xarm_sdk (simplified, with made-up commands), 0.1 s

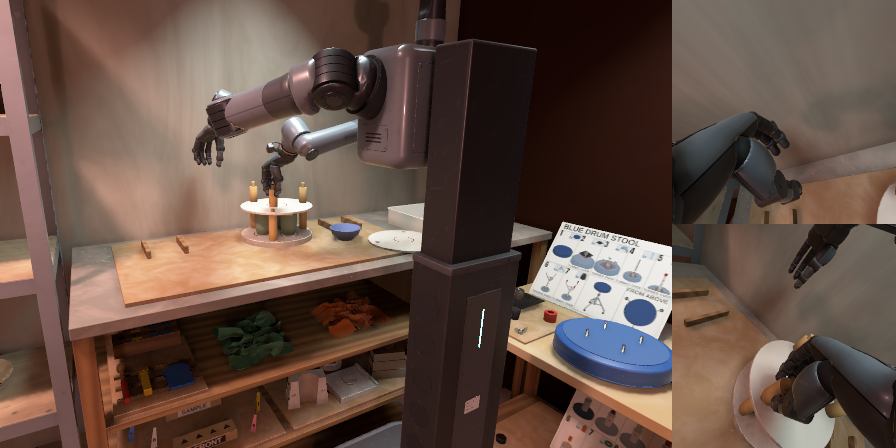R 550 169 996, 2 -1 -100, 98 18 2, 20, tips 16 27 123, 25 63 125, 6 64 125, -13 57 121. L 768 299 1075, 1 1 -100, -94 -34 -1, 49, tips 17 -14 123, 27 -80 124, 6 -79 124, -16 -80 121. Base. Camera -695 681 1240, 83 -50 -25, -51 -86 2
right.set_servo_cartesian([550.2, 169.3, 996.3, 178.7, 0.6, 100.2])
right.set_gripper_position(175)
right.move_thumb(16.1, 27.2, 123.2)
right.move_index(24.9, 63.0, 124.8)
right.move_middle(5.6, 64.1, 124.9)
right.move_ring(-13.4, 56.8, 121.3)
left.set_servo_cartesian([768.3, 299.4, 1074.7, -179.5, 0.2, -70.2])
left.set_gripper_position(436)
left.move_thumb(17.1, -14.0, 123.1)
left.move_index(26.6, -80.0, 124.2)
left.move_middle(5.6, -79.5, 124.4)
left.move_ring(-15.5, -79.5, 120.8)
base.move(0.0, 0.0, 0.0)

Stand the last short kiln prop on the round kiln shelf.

right.set_servo_cartesian([551.5, 169.4, 994.1, 178.6, 0.6, 100.2])
right.set_gripper_position(41)
right.move_thumb(18.3, 45.4, 118.2)
right.move_index(23.9, 50.9, 120.8)
right.move_middle(5.6, 56.4, 122.0)
right.move_ring(-13.6, 56.8, 121.3)
left.set_servo_cartesian([768.3, 299.0, 1074.8, -179.5, 0.2, -70.2])
left.move_thumb(17.2, -14.0, 123.1)
left.move_index(26.4, -80.0, 124.2)
left.move_ring(-15.7, -79.7, 120.8)
base.move(-0.2, 0.0, 0.0)
